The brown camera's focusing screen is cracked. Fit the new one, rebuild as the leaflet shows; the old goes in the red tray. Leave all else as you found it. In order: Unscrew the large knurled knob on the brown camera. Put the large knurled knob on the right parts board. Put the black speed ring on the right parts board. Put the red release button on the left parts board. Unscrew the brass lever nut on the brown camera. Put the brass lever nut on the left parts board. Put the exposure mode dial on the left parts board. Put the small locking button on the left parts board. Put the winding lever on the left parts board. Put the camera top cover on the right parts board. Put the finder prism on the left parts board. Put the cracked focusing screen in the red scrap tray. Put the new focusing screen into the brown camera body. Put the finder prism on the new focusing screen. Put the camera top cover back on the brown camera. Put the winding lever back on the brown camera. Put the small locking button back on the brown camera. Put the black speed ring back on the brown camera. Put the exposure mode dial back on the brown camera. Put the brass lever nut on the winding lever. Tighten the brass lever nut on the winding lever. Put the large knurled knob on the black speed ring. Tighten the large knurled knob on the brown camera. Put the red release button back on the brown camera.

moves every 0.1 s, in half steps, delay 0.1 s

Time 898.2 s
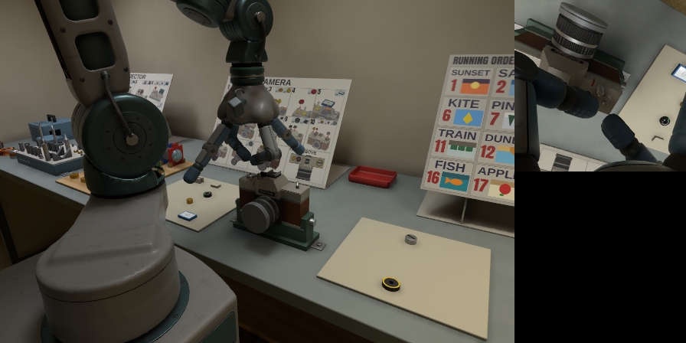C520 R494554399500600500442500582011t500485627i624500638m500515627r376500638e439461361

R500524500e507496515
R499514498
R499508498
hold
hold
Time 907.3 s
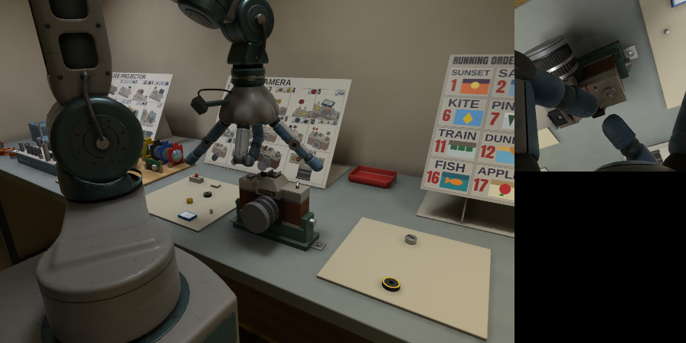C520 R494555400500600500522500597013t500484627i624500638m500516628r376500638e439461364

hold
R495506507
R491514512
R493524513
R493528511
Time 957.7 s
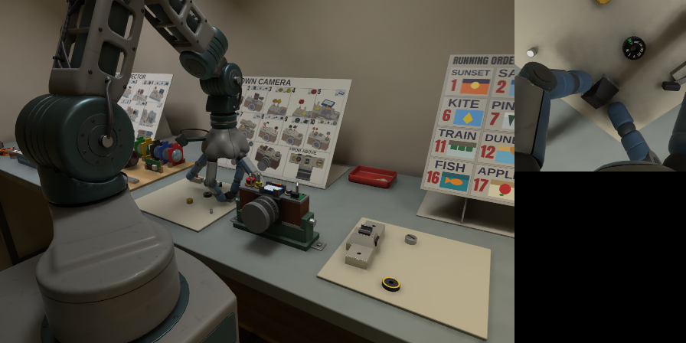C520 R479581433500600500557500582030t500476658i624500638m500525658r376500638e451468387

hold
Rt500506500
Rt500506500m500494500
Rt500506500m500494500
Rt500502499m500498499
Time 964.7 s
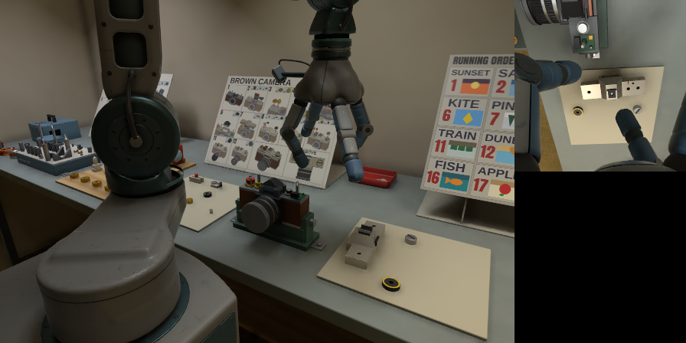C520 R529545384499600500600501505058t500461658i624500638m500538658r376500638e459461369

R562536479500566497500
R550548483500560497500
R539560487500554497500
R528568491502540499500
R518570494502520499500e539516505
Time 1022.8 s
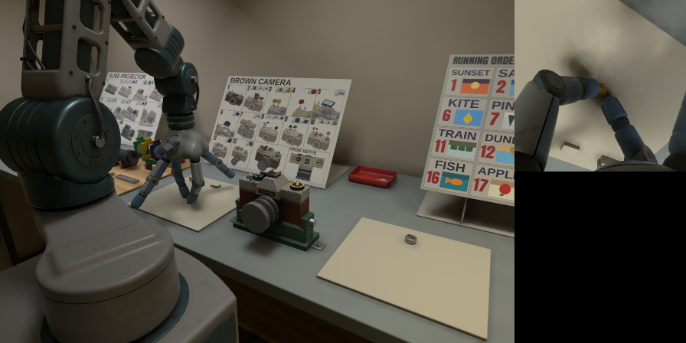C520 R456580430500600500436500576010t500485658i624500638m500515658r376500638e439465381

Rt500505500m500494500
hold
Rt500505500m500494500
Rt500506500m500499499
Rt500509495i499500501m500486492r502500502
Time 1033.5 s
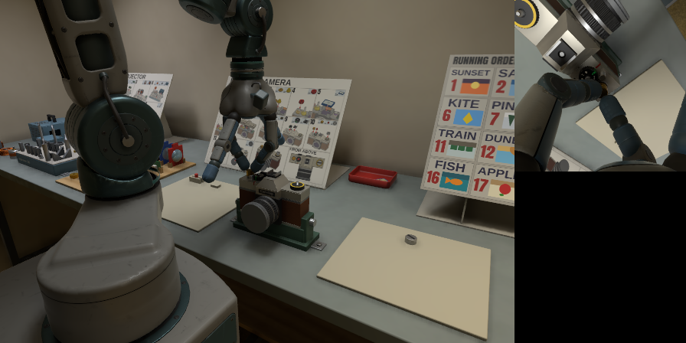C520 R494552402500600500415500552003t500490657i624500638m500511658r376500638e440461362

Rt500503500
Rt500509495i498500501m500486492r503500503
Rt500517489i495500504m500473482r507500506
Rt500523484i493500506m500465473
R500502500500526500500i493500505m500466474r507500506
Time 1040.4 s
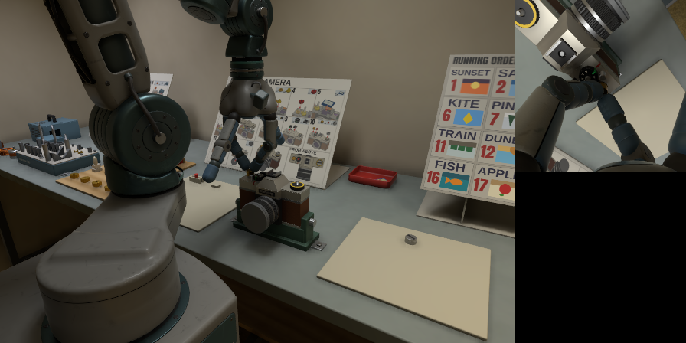C520 R494552402500600500415500553000t500492658i624500638m500509658r376500638e443463357

R500502500500588500500t500516490i496500503m500476485r503500503
R500502500500618500500t500524484i493500506m500466474r506500505
R500502500500624500500t500524484i493500506m500466474r507500506
R500502500500624500500i493500505r507500505
R498502501500622500500i493500505r507500505
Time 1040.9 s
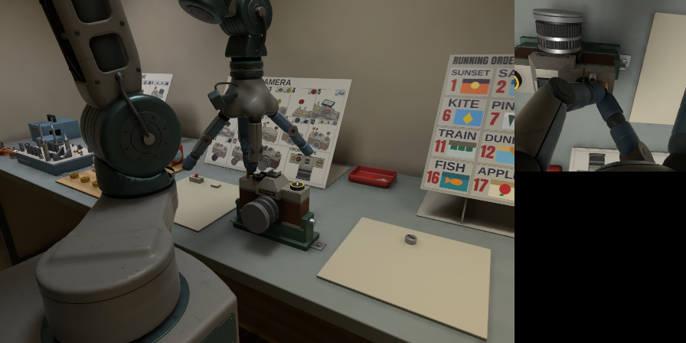C520 R494552402500600500474500596000t500493657i618500643m500508657r381500642e441462359

R498502501500622500500i493500505r507500505
R500502503501622502500i493500505r507500505
R500502503501622502500i493500505r507500505
R500502503501622502500i493500504r507500504
R500502503500622500500i494500503r507500504
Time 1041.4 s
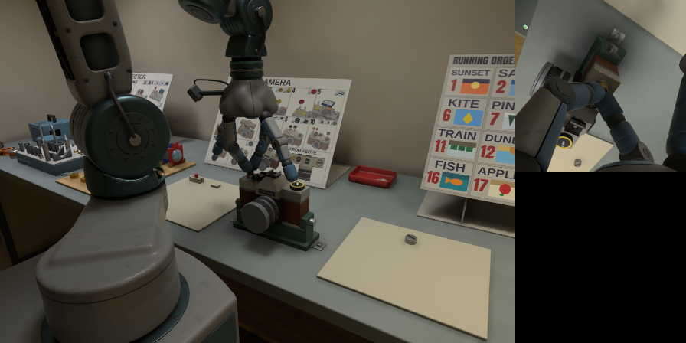C520 R493552402500600500582500557000t500493657i607500651m500508657r392500650e440462361

R501502502500622500500r508500504
R501502502502624499500i495500502
R501502502502624499500i495500503r505500503
R502502503502622499500
R502502503500622500500
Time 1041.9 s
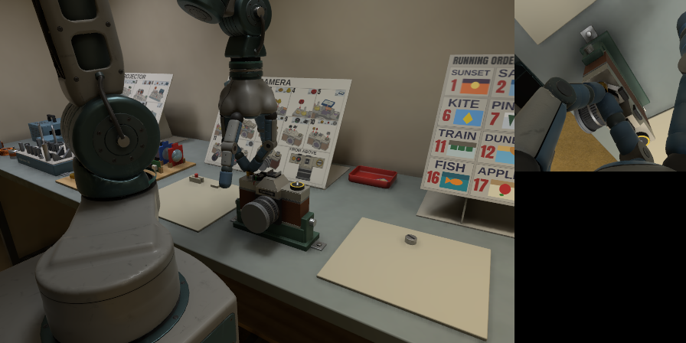C520 R493552402500600500587500451000t500493657i599500655m500508657r401500655e439461362

R504502502500624500500
R503502500502624499500
R503502500502622499500i501500499r501500500
R503502500500622500500
R503502500500624500500
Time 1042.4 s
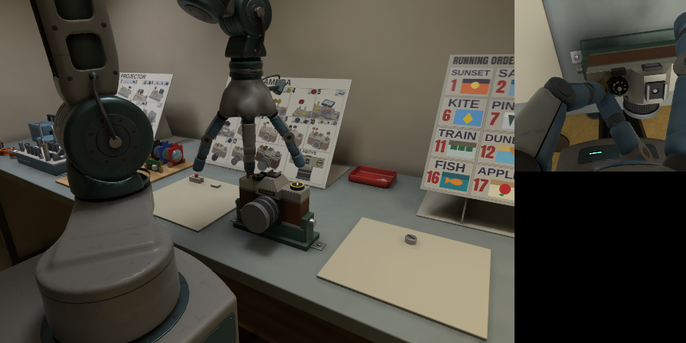C520 R493552402500600500495500400000t500493657i598500656m500508657r402500656e439461363

R503502500499620498500i499500500
R502502499499582498500
R502502499500536500500
hold
hold
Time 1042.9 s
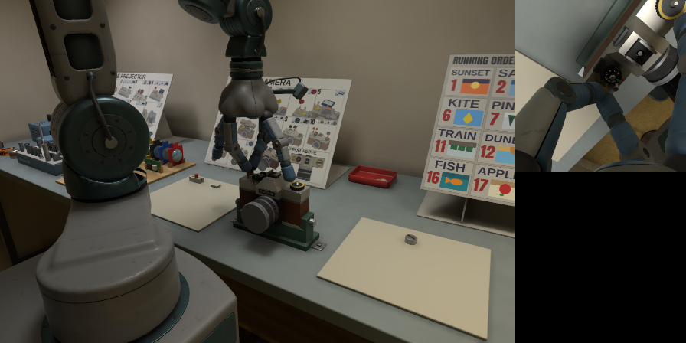C520 R493552403500600500430500428000t500493657i597500656m500508657r403500656e439461363

R500500500500500500500
hold
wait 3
Rt500521486i503500499m500470477r497500499
Rt500509493i513500493m500485489r488500494
Rt500495499i520500488m500502498r479500487
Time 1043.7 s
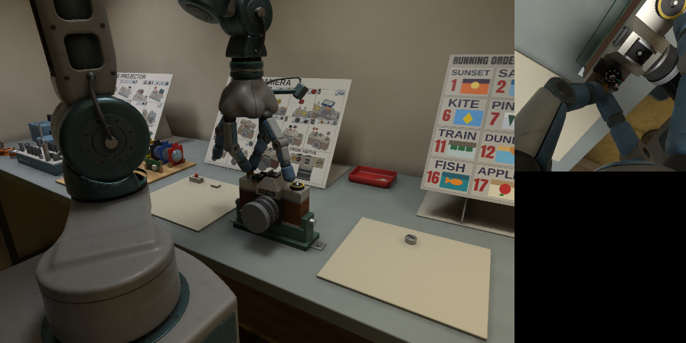C520 R493552403499600500430500428000t500493657i598500655m500508657r402500655e439461363

Rt500491500m500508500r481500488
Ri514500490r486500490
Ri510500492r490500492
R502498499500470500500i507500494
R502498499499424498500
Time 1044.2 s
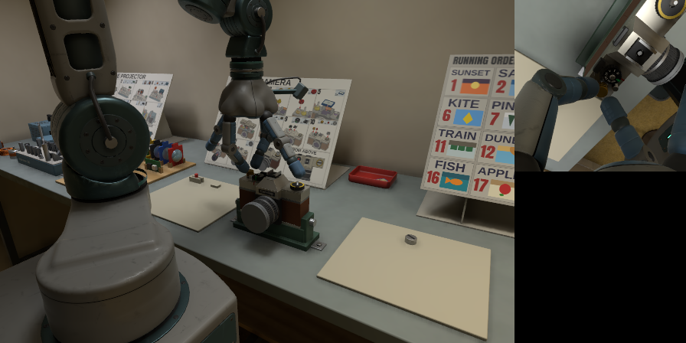C520 R493552403500600500430500428011t500485657i620500642m500515657r379500641e439461363

R502498499499394498500t500501500m500499500
R500498500500386500500
R500498500501384502500
R500498500500384500500
R502498499500384500500
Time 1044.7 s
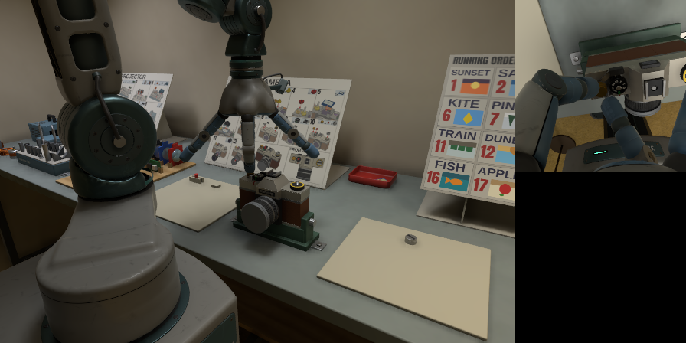C520 R493552402500600500510500401010t500485657i624500638m500515657r376500638e439461362

R500500500500384500500
R500502500500384500500
R500500500500386500500
R500500500498386501500
R502500499500384500500e503500500
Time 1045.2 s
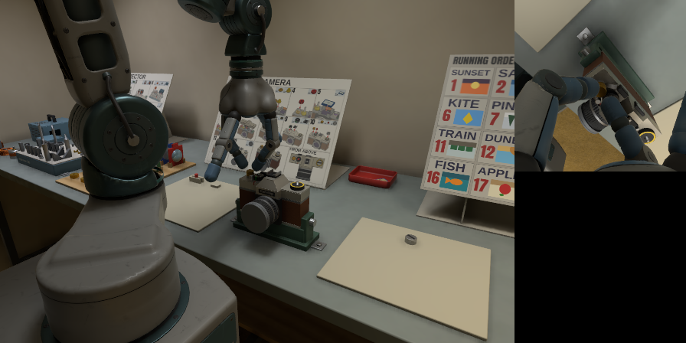C520 R493552402500600500592500460010t500485657i624500638m500514657r376500638e440462361

R502500499500384500500
R500500500500386500500
R500500500500386500500
R500500500500384500500
R498500501499384498500
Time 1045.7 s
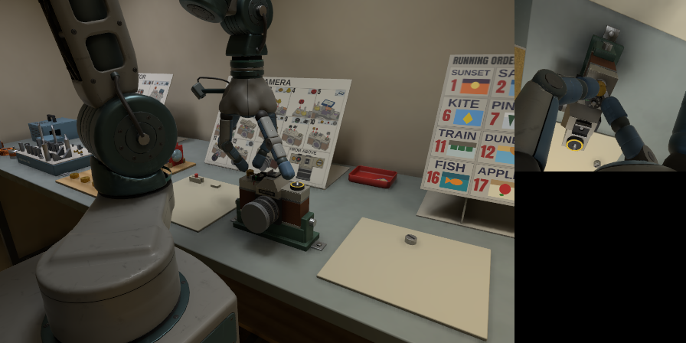C520 R494552402500600500586500551010t500485657i624500638m500514657r376500638e441462360

R500500500499384498500
R502500499500386500500
R502500499500386500500
R500500500500386500500e510504490
R498500501500384500500
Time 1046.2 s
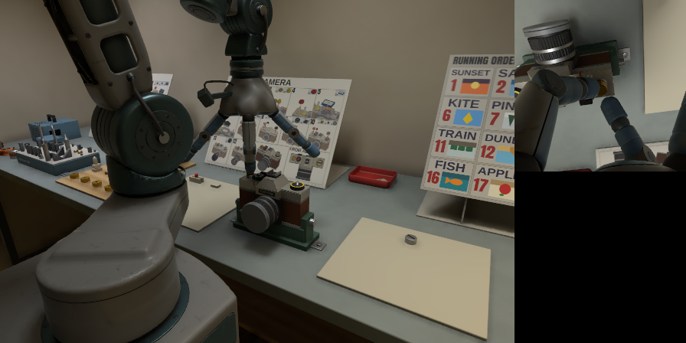C520 R494552402500600500488500599010t500485657i624500638m500514657r376500638e443463356

R500500500500384500500
R502500499499384498500
R500500500499386498500
R498502501500386500500e519504485
R500504500500386500500
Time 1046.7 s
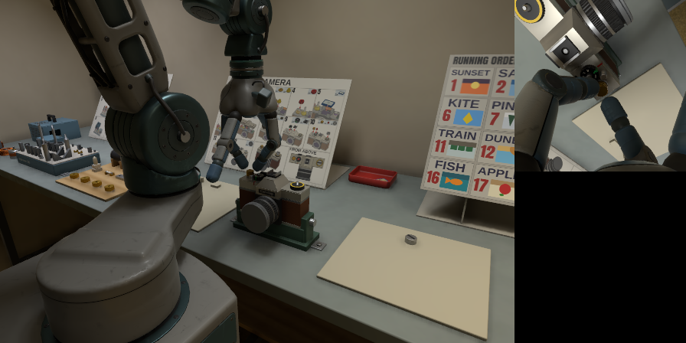C520 R493552402500600500407500538010t500485657i624500638m500514657r376500638e447465351

R502504499500386500500t500501500m500499500
R502502499500414500500t500505500m500496500
R500500500500458500500
Rt500505500m500495500
R500500500t500505500m500495500
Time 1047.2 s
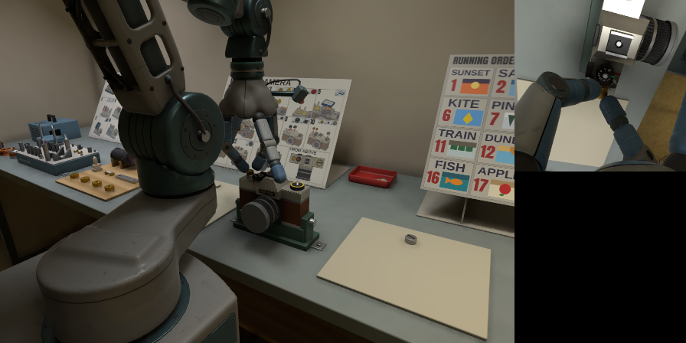C520 R494552402500600500408500460005t500488657i624500638m500513657r376500638e453465347

Rt500504500m500495500
Rt500505497m500493496r501500500
R500502500t500514492i497500503m500479487r503500503
Rt500522485i494500505m500468476r507500506
Rt500523485i493500506m500466474
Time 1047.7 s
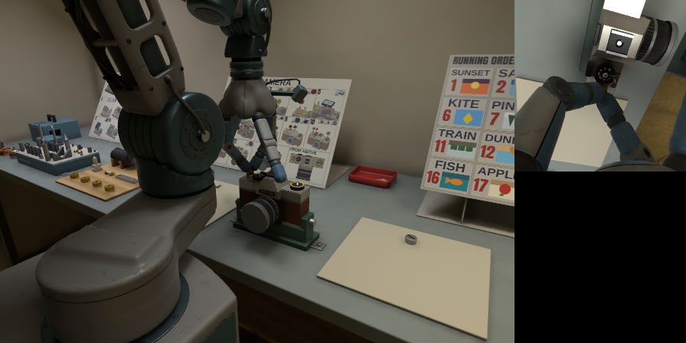C520 R494552402500600500409500459000t500493657i623500639m500508657r377500639e453465347

Ri493500506r507500505
Ri493500505r507500505
Ri493500505r507500505
Rt500523484i493500505r507500505
R500502500500510500500i493500505r507500505
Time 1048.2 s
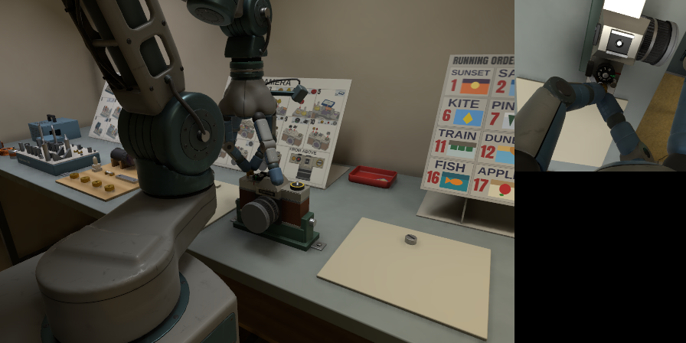C520 R494552402500600500409500459000t500493657i612500648m500508657r388500648e453465347

R500502500500548500500i493500505r507500504
R500500500500586500500i496500502r507500504
R500502500500606500500i500500499r506500504e471494525
R500502500500610500500i502500499r507500503
R500502500500608500500i497500502r504500502
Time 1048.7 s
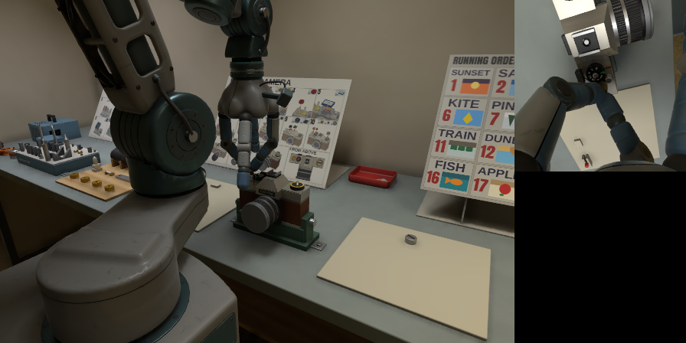C520 R494552402500600500400500509000t500493657i605500652m500508657r397500653e449465350

R500502500500608500500
R500500500500608500500i499500501r502500501
R501500502498608501500
R501500502500608500500
R501500502500608500500i503500498
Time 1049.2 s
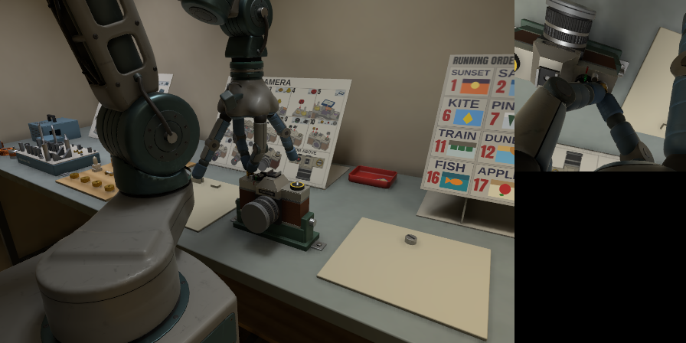C520 R494552402500600500453500588000t500493657i605500653m500508657r402500656e445464355

R501500502500608500500i504500497
R501502502500608500500
R501500502500608500500
R501500502500608500500
R501500502500608500500
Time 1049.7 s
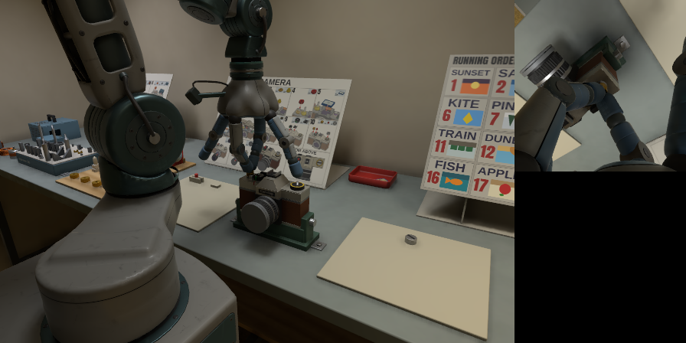C520 R493552402500600500556501583000t500493657i609500650m500508657r402500656e442462358

R501500502502608499500
R501500502502606499500
R501500502500606500500
R501500502500608500500
R503500500500608500500
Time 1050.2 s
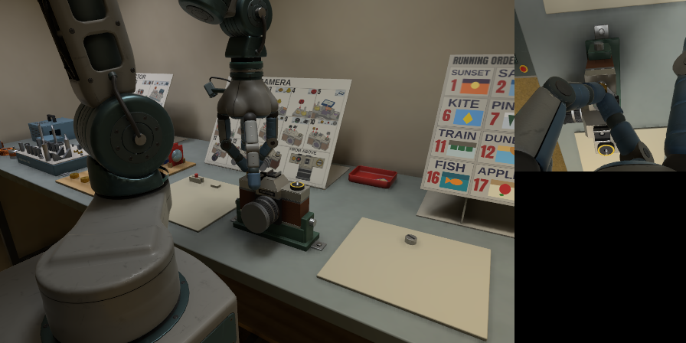C520 R493552402500600500600500500000t500493657i609500650m500508657r402500656e441462360

R503500500502608499500
R503500500502608499500
R503500500500608500500
R503500500500608500500
R502500499499608498500
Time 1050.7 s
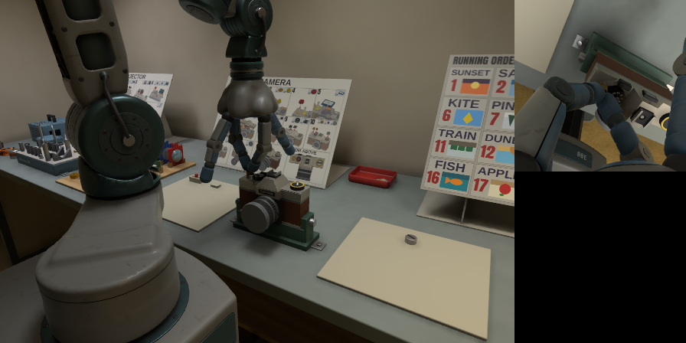C520 R493552402499600500555500417000t500493657i609500650m500508657r402500656e440461362

R502500499499608498500
R502500499500608500500
R500500500500608500500
R500500500500608500500
R500500500499598498500
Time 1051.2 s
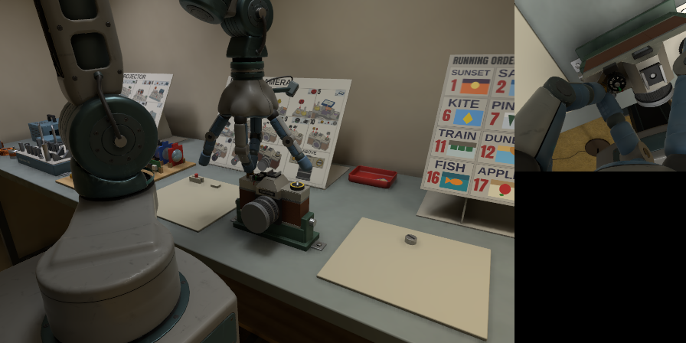C520 R493552402499600500461500408000t500493657i609500650m500508657r402500656e440461363

R500500500499562498500
hold
hold
hold
Rt500520487i502500499m500470478r497500498
Rt500508494i506500496m500485489r486500492
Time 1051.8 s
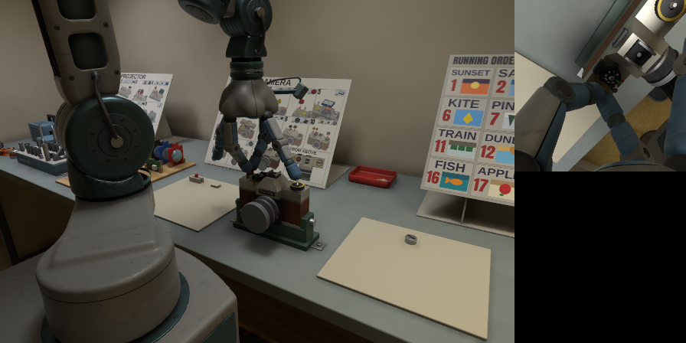C520 R494552402500600499431500428000t500493657i609500650m500508657r402500656e439461363

Rt500496499i509500493m500501498r485500491
Rt500492500m500507500r481500487
Rt500492501i506500495r484500488
Rt500495501i506500495
Ri505500495
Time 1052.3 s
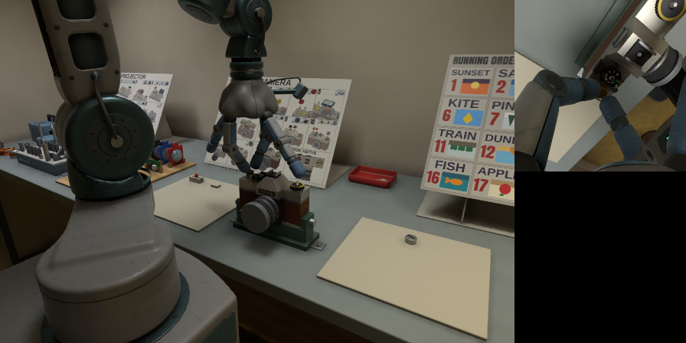C520 R493552402500600499431500428008t500486657i619500643m500513657r380500642e439461363

Ri505500496
R500492500
R500476500500496500500r499500499
R515466496500484500500
R537466489500466500500
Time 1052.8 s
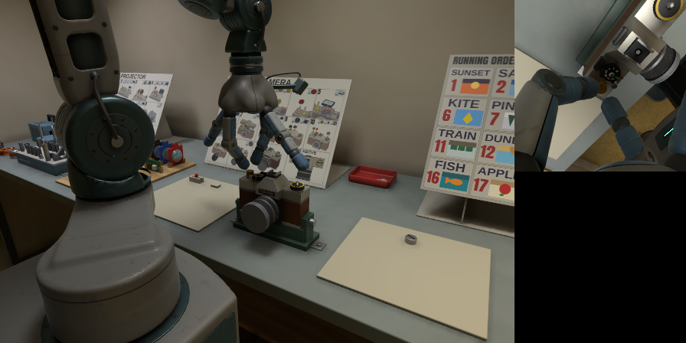C520 R494549402500600499433500426010t500485657i624500639m500515657r376500638e439461362

R563478483501440502500
R582492478501412502500
R593504475500396500500
R593510475499390498500
R593512475499388498500e571500526
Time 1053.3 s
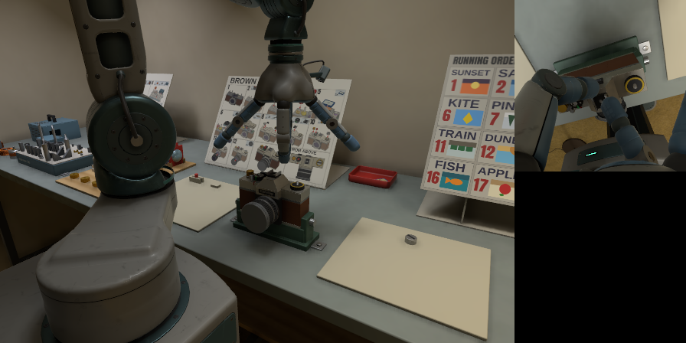C520 R512546397500600500496500400010t500485657i624500638m500515657r376500638e449461366

R591514474500388500500
R591516474500388500500
R594516474502388499500
R593516475502388499500
R590516475500388500500
